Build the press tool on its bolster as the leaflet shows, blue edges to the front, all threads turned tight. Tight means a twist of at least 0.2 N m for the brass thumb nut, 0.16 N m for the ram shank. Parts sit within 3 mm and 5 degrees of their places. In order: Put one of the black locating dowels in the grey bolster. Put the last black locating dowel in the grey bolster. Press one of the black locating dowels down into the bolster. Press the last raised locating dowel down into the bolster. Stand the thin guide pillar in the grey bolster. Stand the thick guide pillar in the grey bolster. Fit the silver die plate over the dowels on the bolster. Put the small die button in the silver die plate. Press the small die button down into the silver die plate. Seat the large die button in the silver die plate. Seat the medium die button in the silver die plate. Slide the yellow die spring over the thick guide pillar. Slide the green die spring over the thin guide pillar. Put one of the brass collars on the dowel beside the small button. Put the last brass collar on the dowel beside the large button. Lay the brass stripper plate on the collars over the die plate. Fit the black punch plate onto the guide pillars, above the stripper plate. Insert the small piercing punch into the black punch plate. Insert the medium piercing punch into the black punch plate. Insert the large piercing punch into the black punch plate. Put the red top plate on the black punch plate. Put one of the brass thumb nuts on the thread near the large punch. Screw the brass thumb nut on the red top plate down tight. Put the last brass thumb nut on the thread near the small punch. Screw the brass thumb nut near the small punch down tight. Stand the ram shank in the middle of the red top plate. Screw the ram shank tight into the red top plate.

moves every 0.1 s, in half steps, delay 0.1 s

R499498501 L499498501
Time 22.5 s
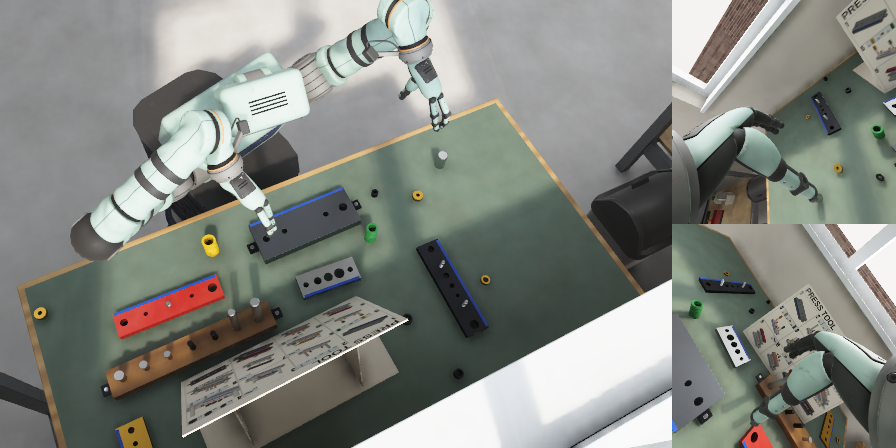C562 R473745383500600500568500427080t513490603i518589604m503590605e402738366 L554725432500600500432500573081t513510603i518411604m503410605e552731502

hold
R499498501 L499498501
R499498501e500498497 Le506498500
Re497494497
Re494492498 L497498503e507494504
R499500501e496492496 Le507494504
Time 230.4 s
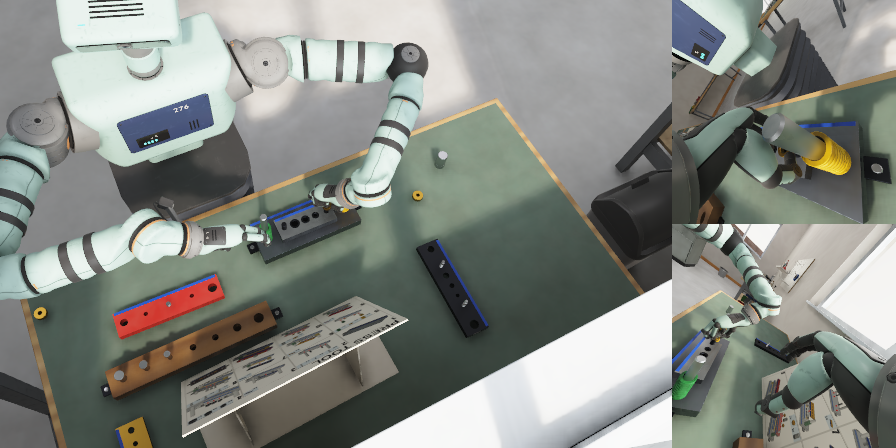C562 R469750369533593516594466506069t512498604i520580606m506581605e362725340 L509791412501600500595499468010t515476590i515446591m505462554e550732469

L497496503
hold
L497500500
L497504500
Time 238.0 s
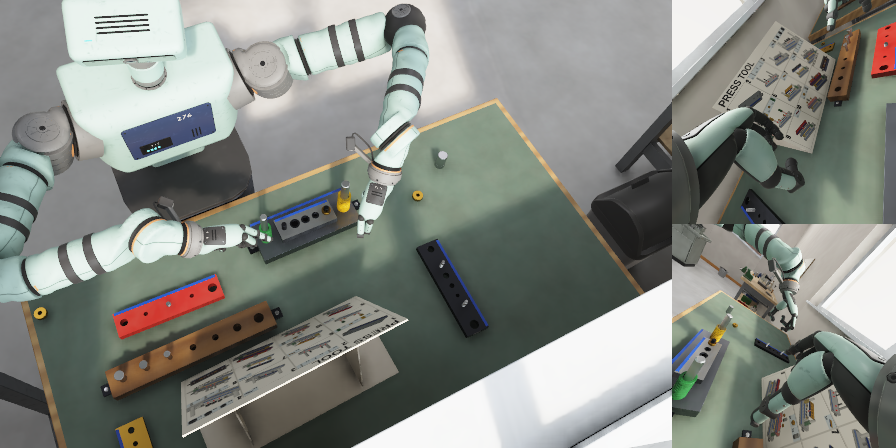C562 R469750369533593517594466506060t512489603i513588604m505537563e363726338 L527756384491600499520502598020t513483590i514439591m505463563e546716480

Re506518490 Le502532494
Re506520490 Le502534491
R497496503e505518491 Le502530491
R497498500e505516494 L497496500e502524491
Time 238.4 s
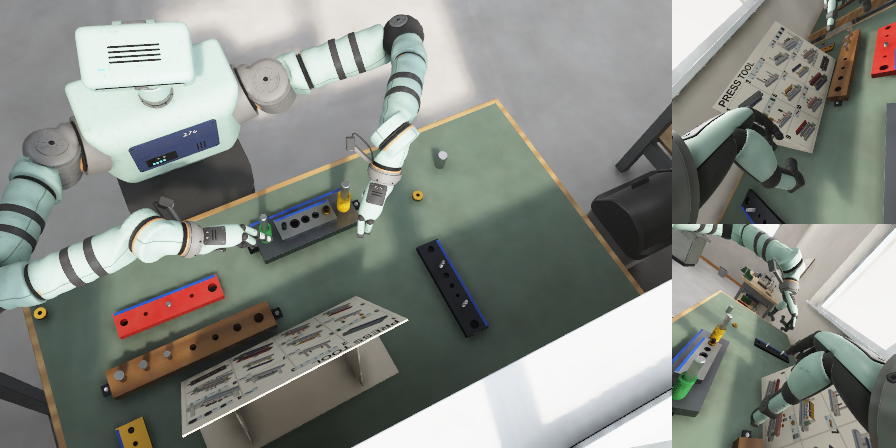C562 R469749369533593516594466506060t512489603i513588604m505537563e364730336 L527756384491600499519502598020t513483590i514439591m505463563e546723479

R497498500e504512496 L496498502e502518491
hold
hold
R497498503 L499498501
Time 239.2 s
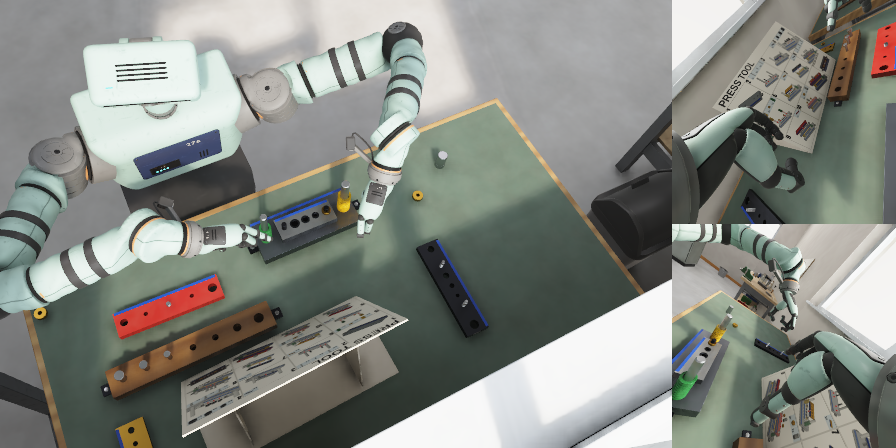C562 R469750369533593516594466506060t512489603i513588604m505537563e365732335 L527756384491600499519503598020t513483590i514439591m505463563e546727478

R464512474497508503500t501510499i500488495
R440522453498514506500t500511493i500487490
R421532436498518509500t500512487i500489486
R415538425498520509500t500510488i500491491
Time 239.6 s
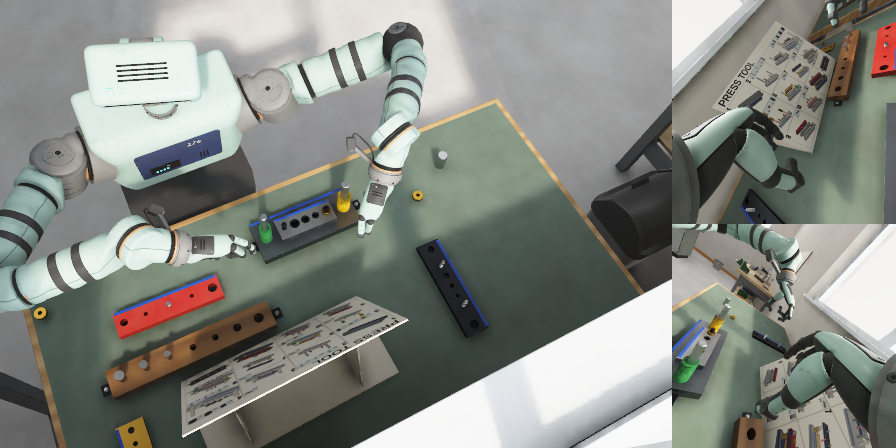C562 R462753362532594513595468501042t513500603i513575601m505537563e356733336 L527756384491600499520503598020t513483590i514439591m505463563e546727478

R414538422496520510500t501511492i501491496
R416538420496520510500t500509497i500497499
R418538417496522510500t500503499i501496500
R421540414498522511500i500499500
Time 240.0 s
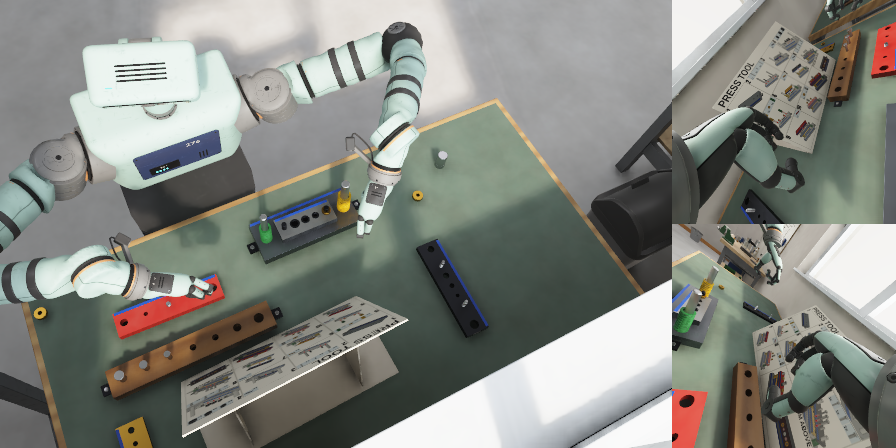C562 R443762345527596507596474487024t513514591i513564592m505537563e336735343 L526756384491600499520503598020t513483590i514439591m505463563e546727478

R425540413498522511500t500504499i501494498m500500498
R428540410498522511500t500500499i500499500m500500499
R432538408498522511500t500502500i500497500
R439538403499522510500t501510498i502490497m500500499
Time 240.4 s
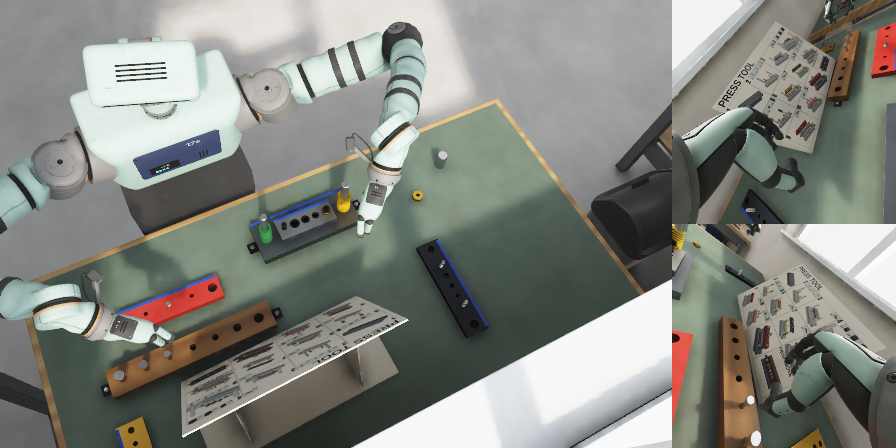C562 R428770327521598502594480473020t513516590i514561591m505537562e325736350 L526756384491600499519503598020t513483590i514439591m505463563e546727478

R444538400499522510500t500500501i500499500m500500501
R451540395501522511500t500499501i499504501e513514485
R456540392501522511500t500496501
R463536390498520511500
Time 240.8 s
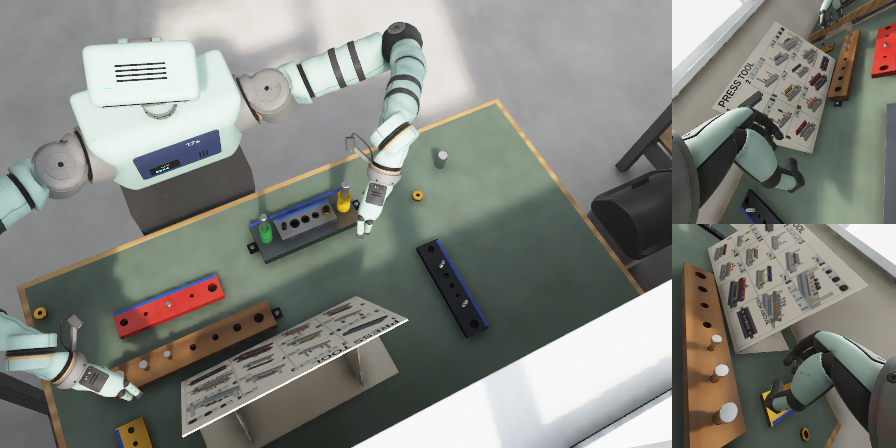C562 R413781302513599500589489456016t514519590i514558591m505537562e325739350 L526756384491600499519503598020t513483590i514439591m505463563e546727478

R466536390499522510500
R468536394499522510500
R471538403499520510500
R480544429501516508500
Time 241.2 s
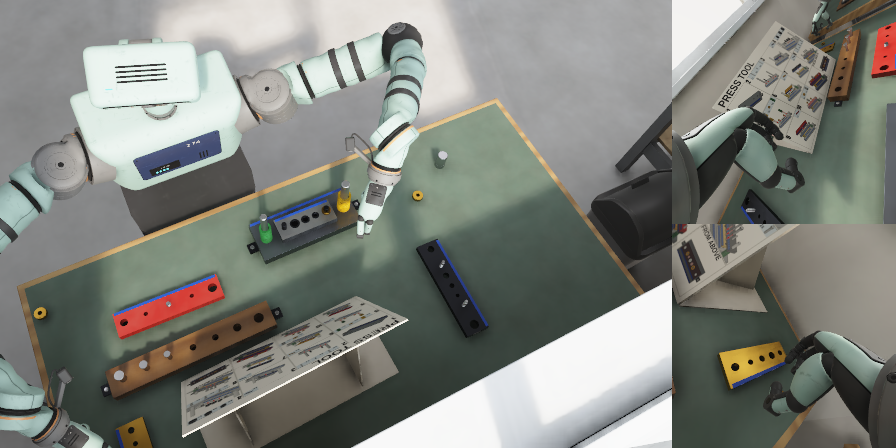C562 R405790277505600500582496442019t514517591i514562591m505537562e333745343 L526756384491600499519502598020t513483590i514439591m505463563e546727478

R490550457499514507500
R497544482
R501530496499504501500
R503512503
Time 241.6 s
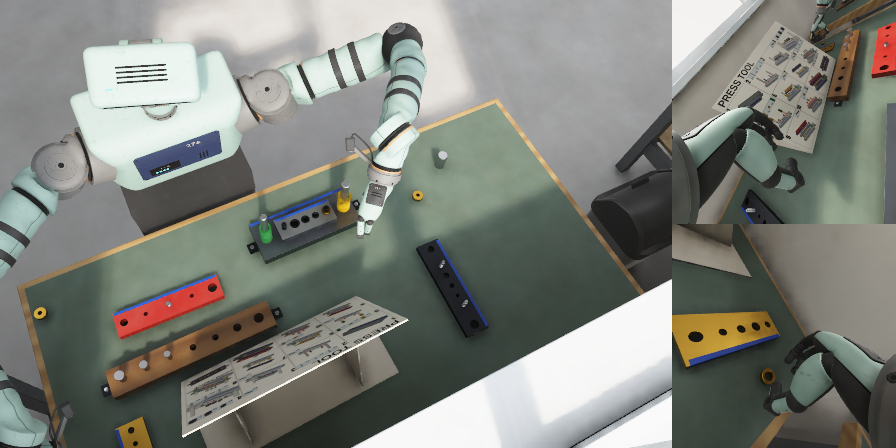C562 R401800266500600500576500435019t514517591i514562591m505537562e340751340 L526756384491600499519502598020t513483590i514439591m505463563e546727478

hold
hold
hold
hold
hold
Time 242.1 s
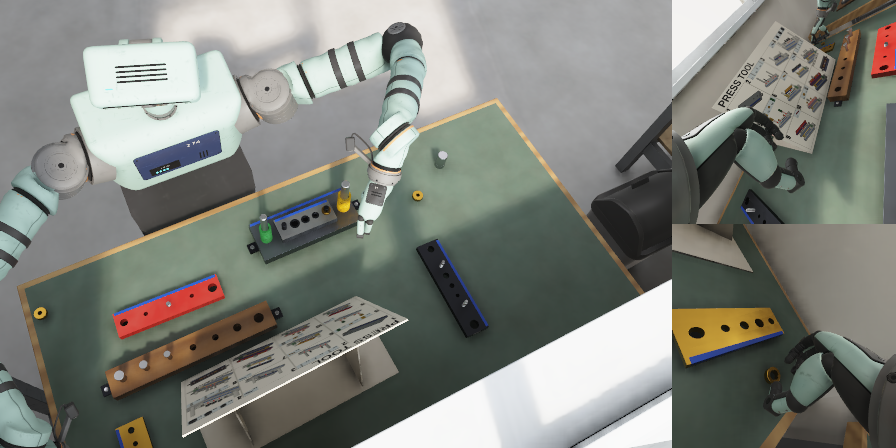C562 R402802266500600500575500434019t514517591i514562591m505537562e340752339 L526756384491600499519502598020t513483590i514439591m505463563e546727478

R500496503
hold
R500496503
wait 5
R500508503
R500520503
R500522500
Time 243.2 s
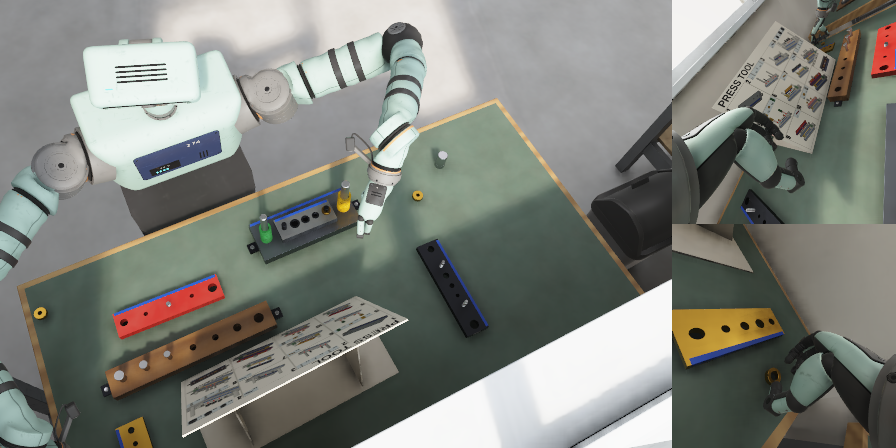C562 R402803266500600500575500434019t514517591i514562591m505537562e340752339 L526756384491600499519502598020t513483590i514439591m505463563e546727478

R500518500
hold
hold
hold
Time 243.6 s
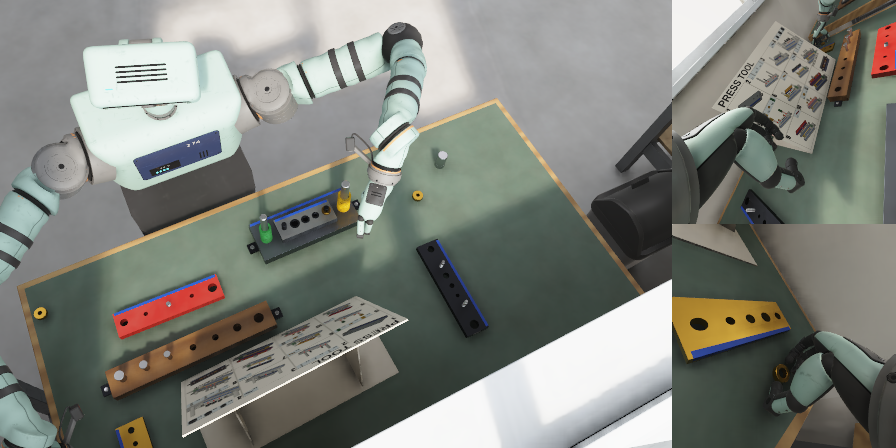C562 R402807266500600500575500434019t514517591i514562591m505537562e341754339 L526756384491600499519503598020t513483590i514439591m505463563e546727478

hold
Rt501505500i501496501
hold
Ri501495501
R497502503i500495500
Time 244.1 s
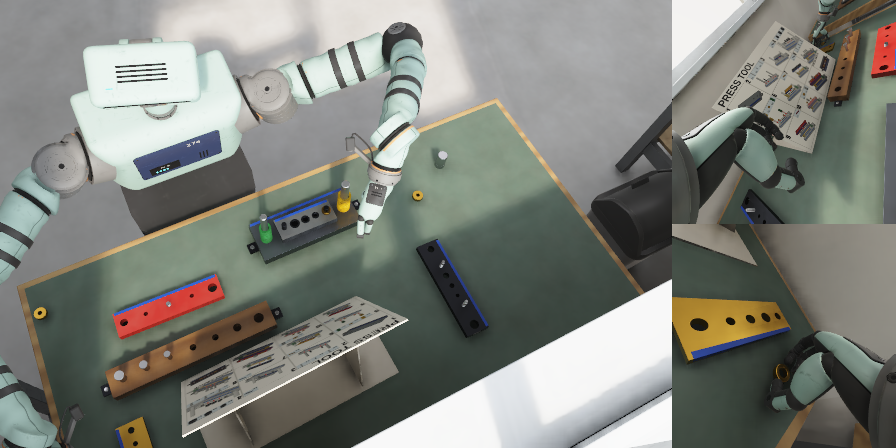C562 R402807266500600500575500434014t514521591i514559591m505537562e341754339 L526756384491600499519502598020t513483590i514439591m505463563e546727478

Ri500495500
Rt500502500i500495501
Rt500501500i500498501
Ri500499500m500500499
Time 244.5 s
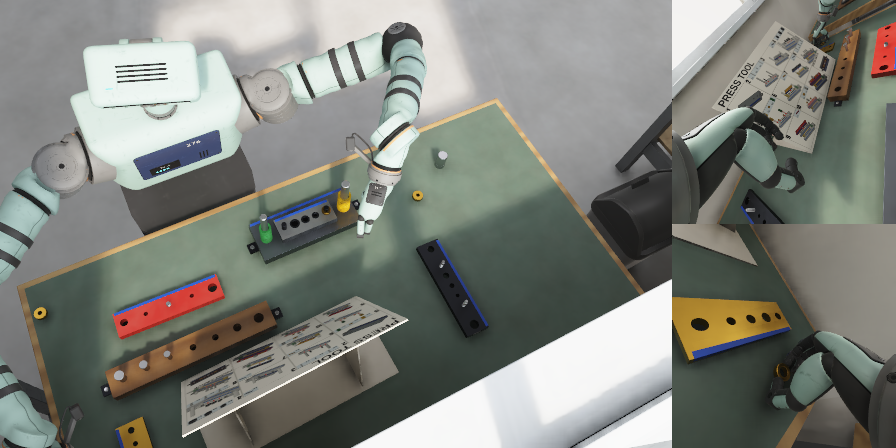C562 R402807266500600500575500434010t514522591i515554591m505537562e341754339 L526756384491600499519503598020t513483590i514439591m505463563e546727478

Rt500502499i501498499m500500497
hold
Rt500503499i500496499m500500497
Rm500500497
Rt500503499
R499500501
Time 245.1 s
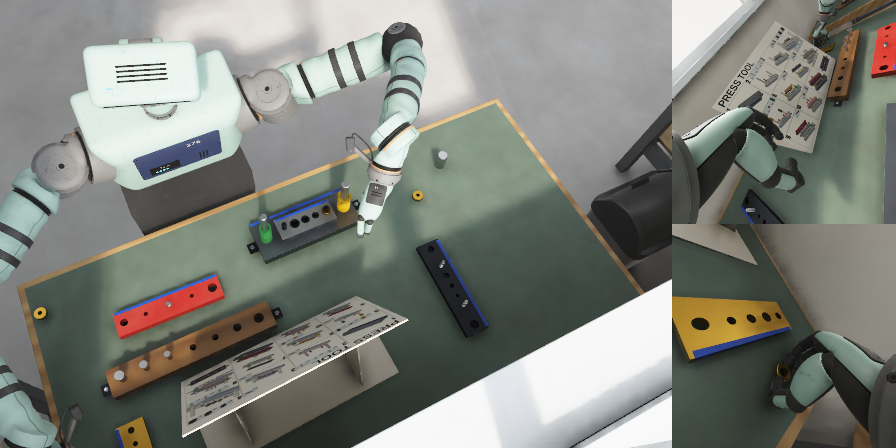C562 R402807266500600500575500434009t514523590i515554591m505537558e341754339 L526756384491600499519503598020t513483590i514439591m505463563e546727478

Rm500500497
R499488501500498500500 L499490501
R499470501500494500500 L499480501
R504440511500486500500e503474500 L497468503
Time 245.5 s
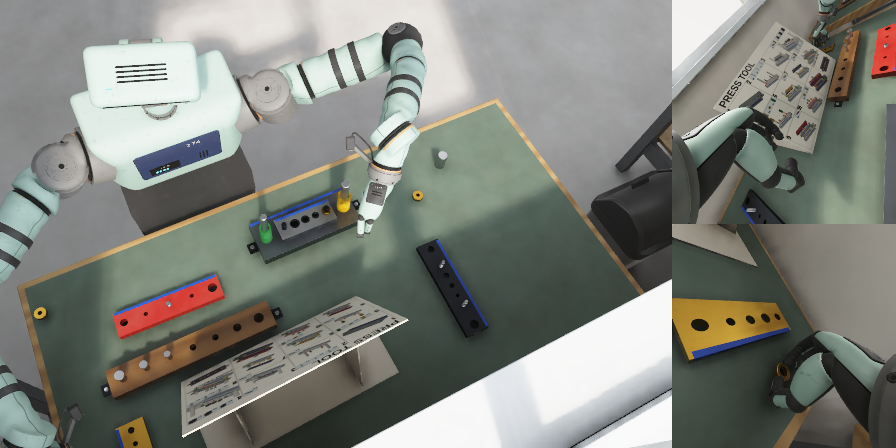C562 R402806266500600500576500435009t515524590i515554591m505537555e341754339 L526755384491600499519502598020t513483590i514439591m505463563e546727478

R513408528500474500500 L497458503
R527400551500466500500 L499458504
R544418574500464500500 L500472503
R555440589500462500500 L500482500
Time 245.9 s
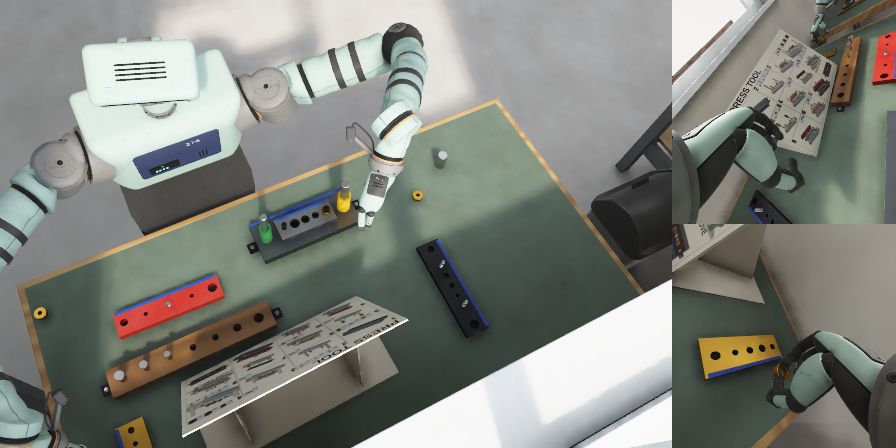C562 R407788274500600500588500452009t515524590i515554591m505537555e340747340 L526747384491600499519503598020t513483590i514439591m505463563e547726477

R561462600500462500500
R565472605501462499500
R563476607503462500500e508492497
R565478608503462500500e518490492
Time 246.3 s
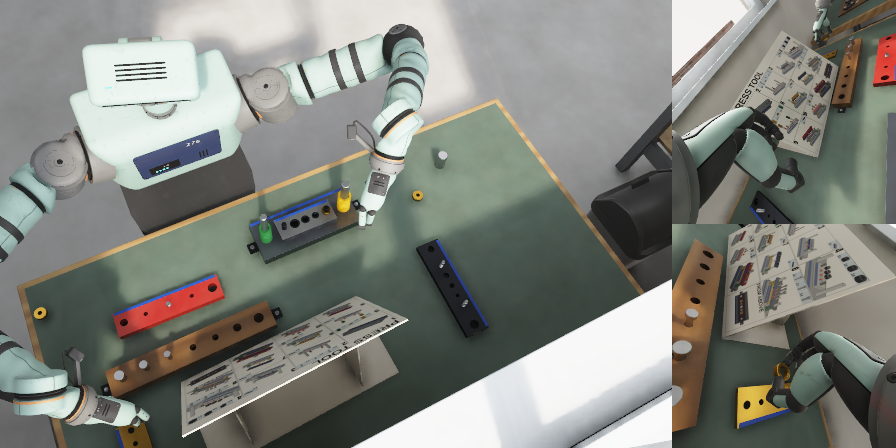C562 R420780295500600499598500479009t515524590i515554591m505537555e338743341 L526746384491600499519502598020t513483590i514439591m505463563e547726476

R565478608503462500500
R565476608501462499500
R565476608501462499500
R565478608503462500500
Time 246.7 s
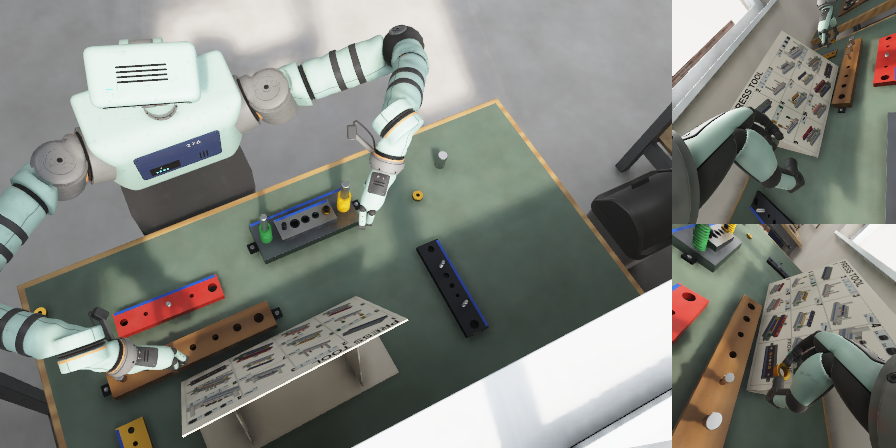C562 R435775319500600499600500507009t515524590i515554591m505537555e342741339 L526746384491600499519502598020t513483590i514439591m505463563e547726476

R566478606501462501500
R566478606500462500500
R563478607501462499500
R562478605501464499500
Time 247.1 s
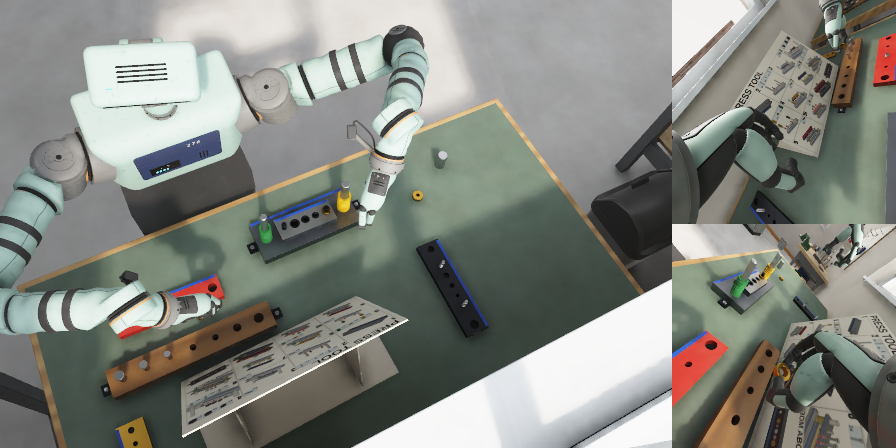C562 R449771342500600499593501536009t515524590i515554591m505537555e355740335 L526746384491600499519502598020t513483590i514439591m505463563e547726476

R562478605501464499500e589488493
R562476605501464499500
R563476607501462499500
R562480605501462499500
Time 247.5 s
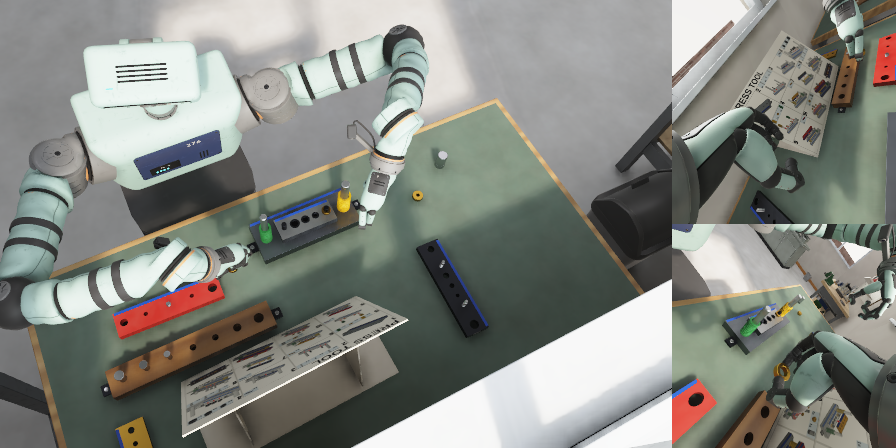C562 R464766365500600499580501560009t515524590i515554591m505537555e374737334 L526746384491600499519502598020t513483590i514439591m505463563e547726476

R562484602501464499500
R555494594501468499500
R546508581501472499500
R538524566501474499500 L496496502
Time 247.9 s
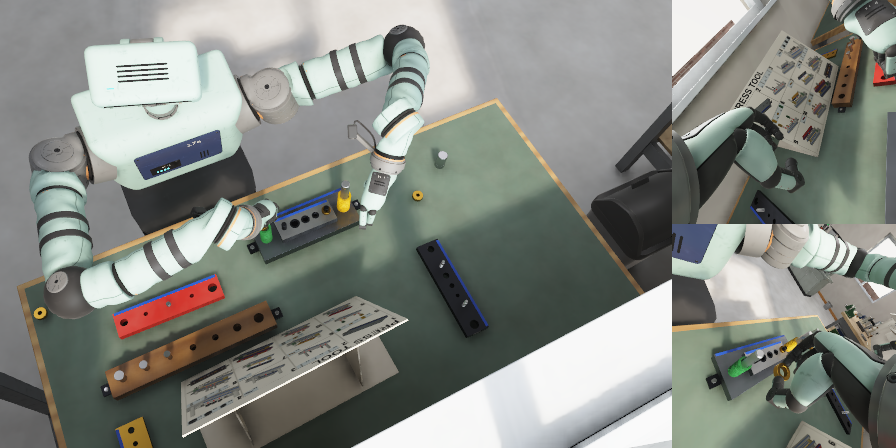C562 R477765387500600499561501579009t515524590i515554591m505537555e398736338 L527746384491600499519502598020t513483590i514439591m505463563e547726476

R530542553501476499500
R522556541500478500500
R515564529499478499500
R507568519500478497500t500502500i501495498m500501499
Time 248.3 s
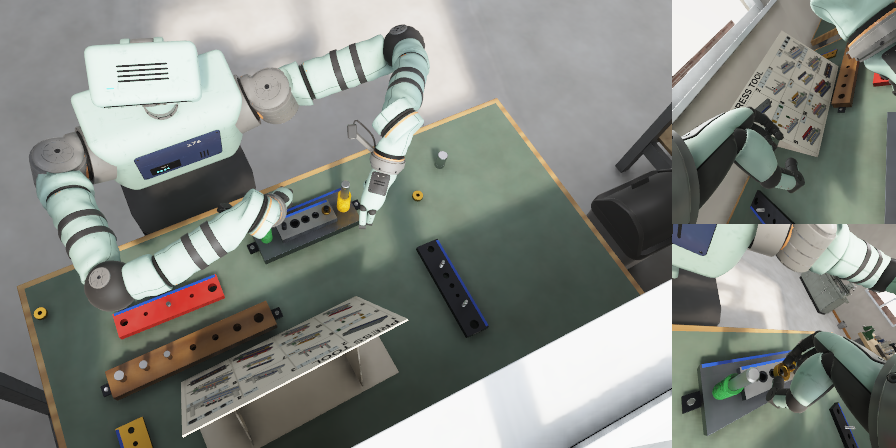C562 R484776398499600500545501589009t515524590i515554591m505537555e411742344 L527746384491600499519502598020t513483590i514439591m505463563e547726476

R504566511501480499500
R500552506500484500500
R499534501
R497518500
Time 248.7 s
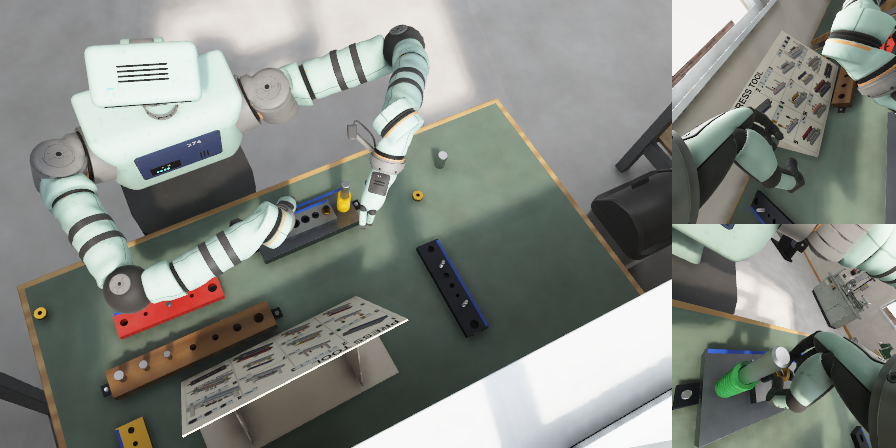C562 R485788400500600500533500595009t514523591i515553591m505538554e415753347 L527746384491600499519502598020t513483590i514439591m505463563e547726476

R496506502
hold
hold
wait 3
R496496499
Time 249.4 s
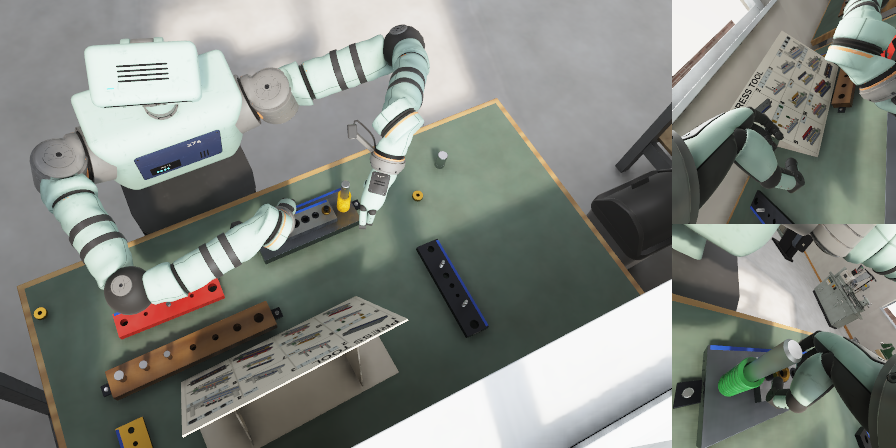C562 R485791400500600500532500595009t514523591i515553591m505538554e415755347 L527746384491600499519503598020t513483590i514439591m505463563e547726476

hold
hold
R496498502
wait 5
R499496501501500499500
R499496501503500500500
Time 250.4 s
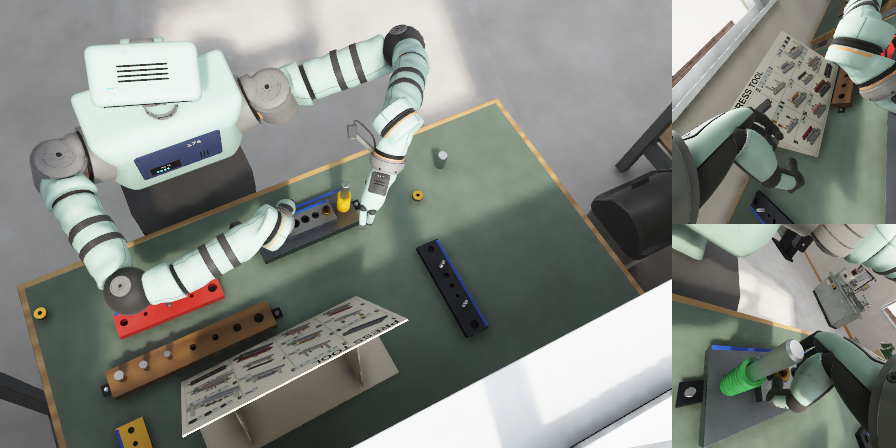C562 R485791400500600500532500595009t514523591i515553591m505538554e415755346 L527746384491600499519503598020t513483590i514439591m505463563e547726476

R499498501503500500500
hold
R497500503
R496504502
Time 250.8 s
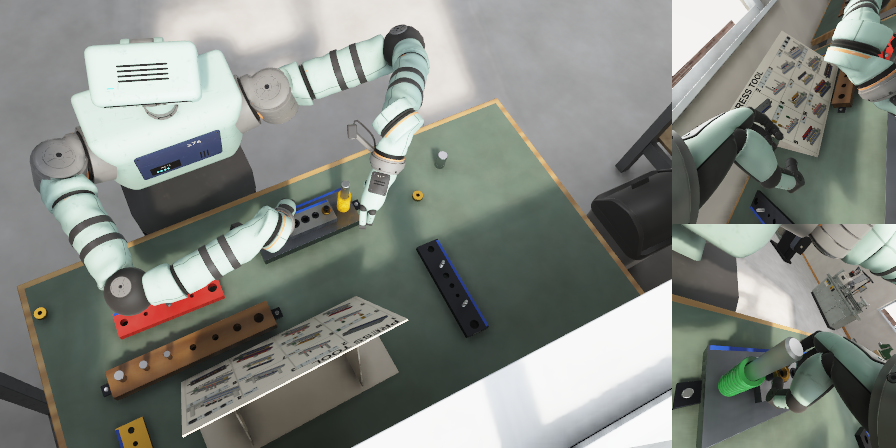C562 R485791400500600501532499595009t514523591i515553591m505538554e415756346 L527746384491600499519503598020t513483590i514439591m505463563e547726476

R496506502
R497504500
R497502500
hold
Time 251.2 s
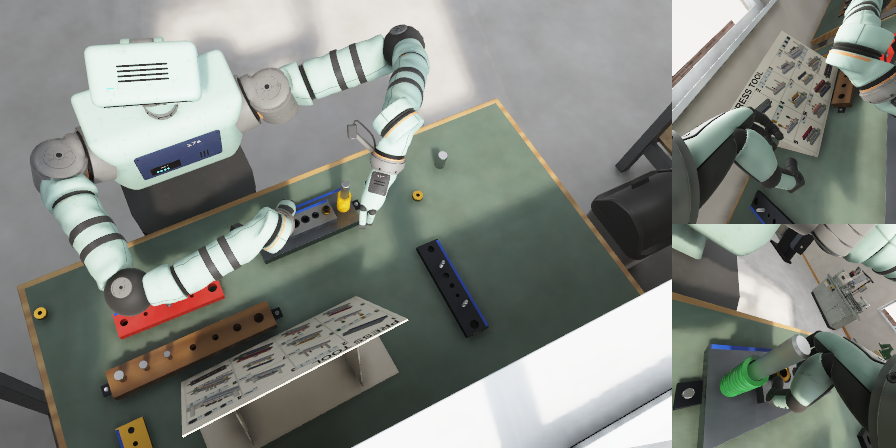C562 R485793400500600501532499595009t515523591i515553591m505538554e415757346 L527746384491600499519503598020t513483590i514439591m505463563e547726476

hold
hold
hold
R497504500497500497500
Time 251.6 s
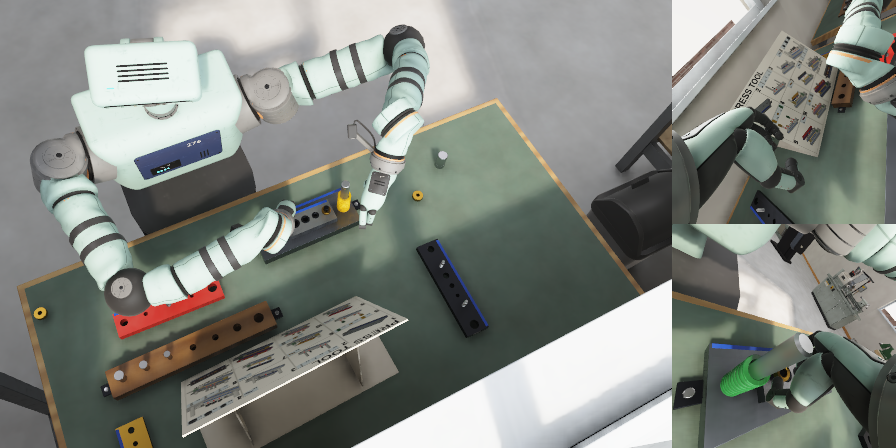C562 R485793400500600501532499595009t515523591i515553591m505538554e415757346 L527746384491600499519503598020t513483590i514439591m505463563e547726476

R497512500494500498500
R497516500493500496500
R497514500494500495500
R497508500
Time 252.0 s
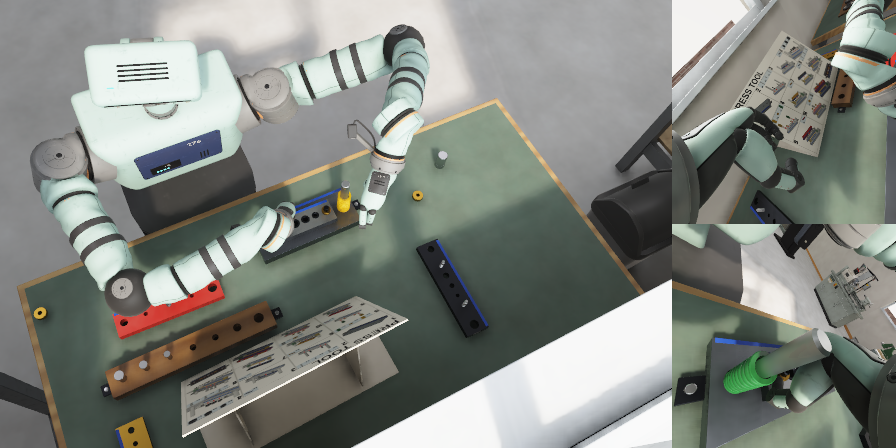C562 R485796400502600497532502595009t515523591i515553591m505538554e414758346 L527746384491600499519503598020t513483590i514439591m505463563e547726476

hold
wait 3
Rt500502499i500498499
Rt500499500i500499500
Ri500501500
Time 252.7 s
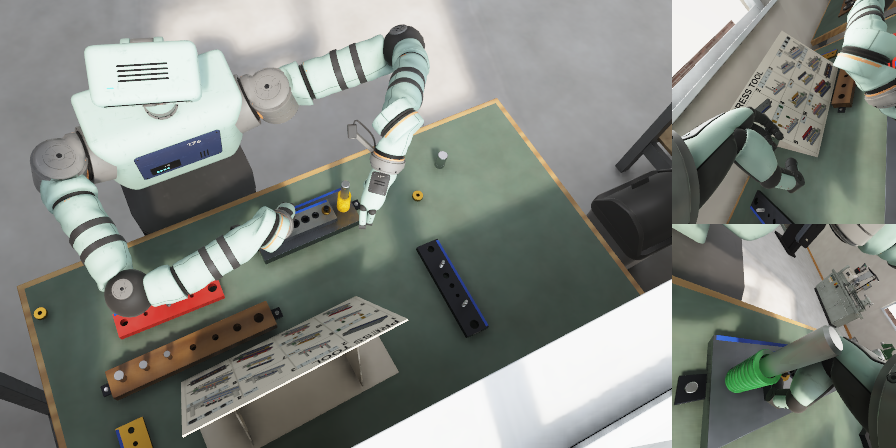C562 R485797400503600497532502595009t515523591i515553591m505538554e414759346 L527746384491600499519503598020t513483590i514439591m505463563e547726476

Rt500498500i500502500
Rt500497500i500502500
Rt500497500i500503500
Rt499496500i499507501m500499503
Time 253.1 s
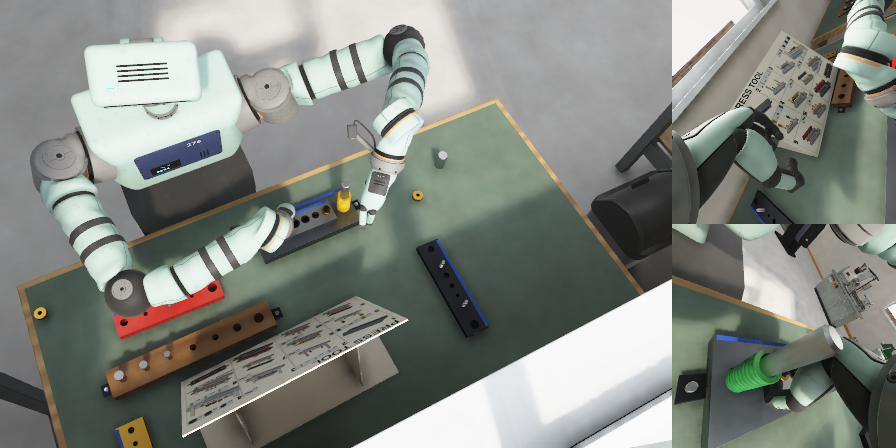C562 R485797400503600497532502595012t515521591i515555591m505538554e414759346 L527746384491600499519503598020t513483590i514439591m505463563e547726476

Ri499507501m500499506
Ri498507501m500499506
Ri499505501m500500505
R499494501i499504501m500500503
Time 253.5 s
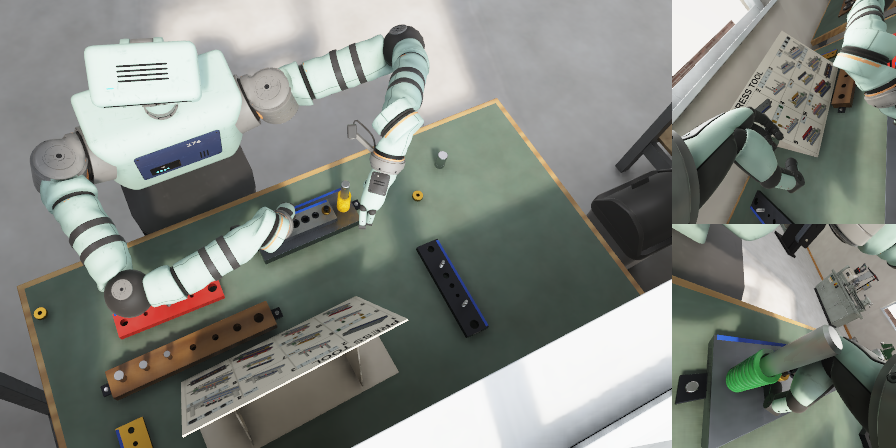C562 R485797400503600497532502595018t514517591i514561591m505536559e414759346 L527746384491600499519503598020t513483590i514439591m505463563e547726476

R499484501
R497472503i500499500m500500502
R496462502i500497500m500500501
R497464500
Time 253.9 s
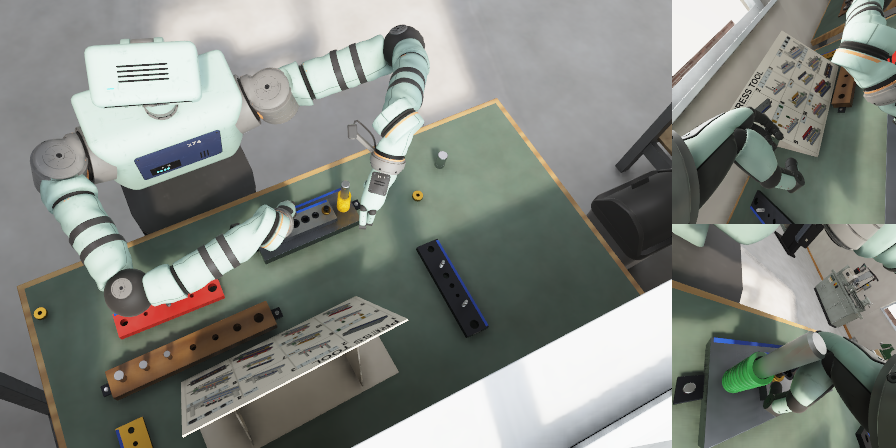C562 R485794400503600497532502595020t514517591i513564592m505536562e414757346 L527746384491600499519503598020t513483590i514439591m505463563e547726476

R497472500i500498500
R497484500
hold
hold
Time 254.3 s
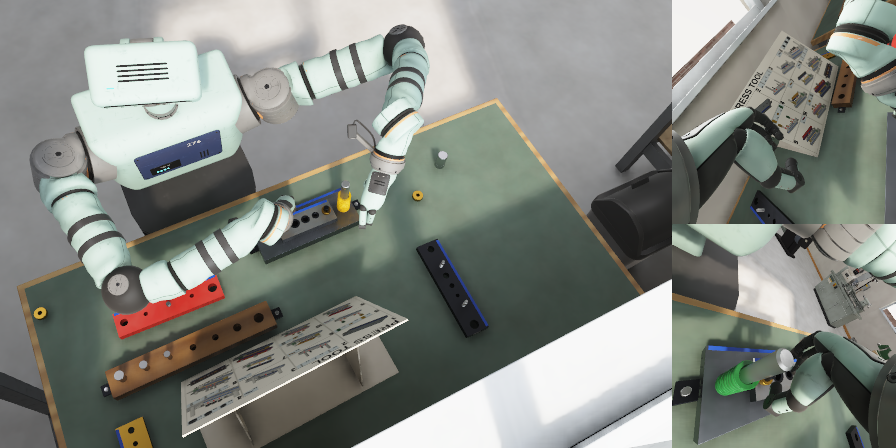C562 R485788400503600497532502595019t514517591i514561592m505536562e415753346 L527746384491600499519503598020t513483590i514439591m505463563e547726476

hold
Rt500499503i500503504m500500503
Rt501492510i501512511m499504519
Rt502481513i502522512m499519535
Rt501475509i503523507m500546537
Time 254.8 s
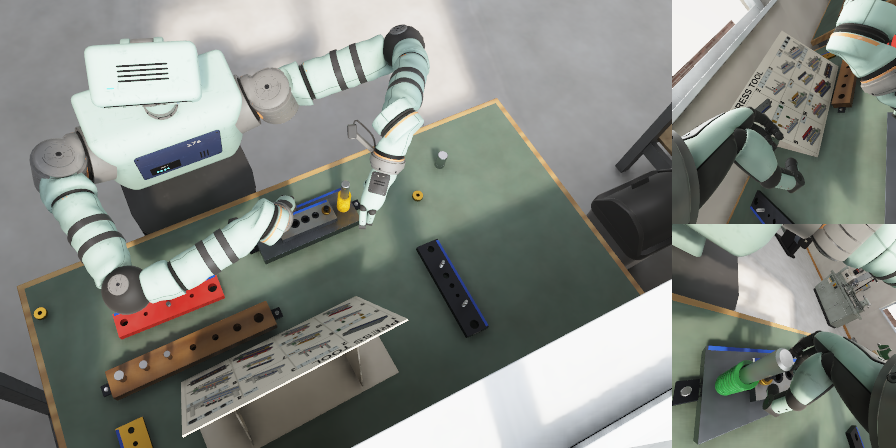C562 R485788400503600497532502595028t514513598i514570600m504537575e415753346 L527746384491600499519503598020t513483590i514439591m505463563e547726476

Rt499482503i504512502m501548523
Rt498490499i504505500m501532507
Rt498496499i504502500m501516500
hold
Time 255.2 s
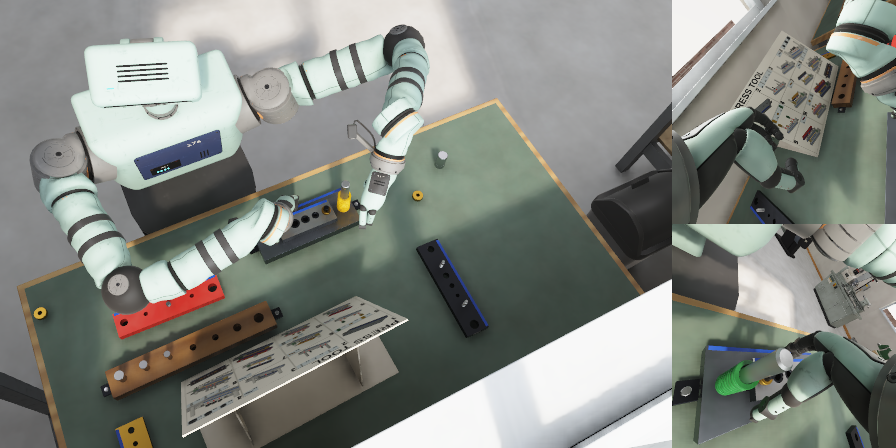C562 R485788400503600497532502595080t514491604i518588605m505585605e415753346 L527746384491600499519503598020t513483590i514439591m505463563e547726476

hold
R496476502499502499500t500507501i500497501m500496500
R493450499499506499500t500504501i500495501
R485422490500510497500t500505501i500495501m500495500e482444490
